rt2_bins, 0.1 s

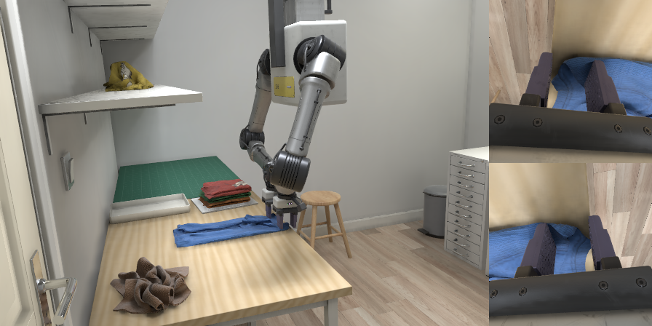R 121 -73 15, 6 0 -100, -100 0 -6, 40. L 122 63 22, 6 0 -100, 100 -1 6, 40. Base. Camera 606 1391 576, -24 -95 -22, -96 26 -6

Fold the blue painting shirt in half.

0 129 128 128 128 126 127 170 129 128 128 128 126 128 177 128 128 128
